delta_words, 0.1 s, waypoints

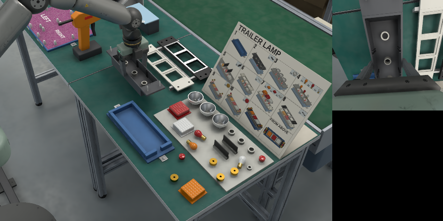R -115 1004 1242, 0 100 0, 84 0 54, 79. Base. Camera 1089, 1 70 71, 100 -1 0

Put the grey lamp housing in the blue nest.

R left 29 up 28 near 21 cw 1 close 10
